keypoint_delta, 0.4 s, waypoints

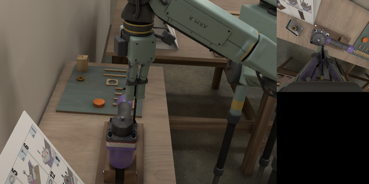R 15 402 658, 0 100 0, -35 0 94, 4. Camera 666, 3 52 85, 100 -6 0

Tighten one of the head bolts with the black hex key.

R504500496509500517489500484
